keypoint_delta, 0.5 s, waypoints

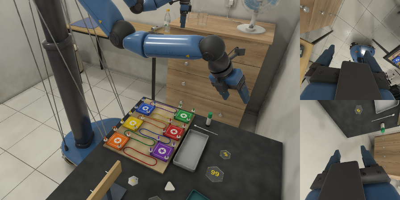R 302 429 576, 55 83 7, -60 34 72, 66. L 219 431 1398, 0 100 0, -9 0 -100, 94. Base. Camera 739, 0 61 79, 100 -1 0

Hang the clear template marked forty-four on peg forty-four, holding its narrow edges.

R521505489483511478560459523 L500500500 B500500500
